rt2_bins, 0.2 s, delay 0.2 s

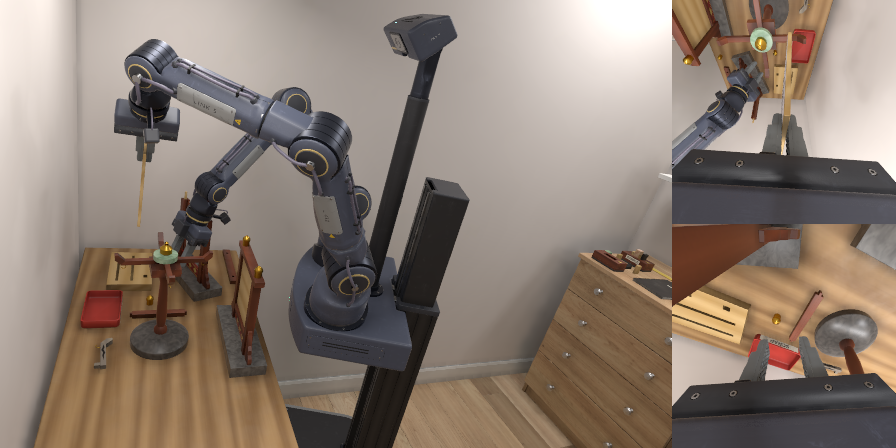R 503 3 155, 29 14 -95, -74 66 -13, 37. L 525 211 502, 21 -46 -86, 93 36 4, 5. Base. Camera 169 1124 817, -6 -92 -39, -98 -2 20

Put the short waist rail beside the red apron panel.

0 132 144 104 137 130 98 169 128 128 128 128 128 128 255 128 128 128
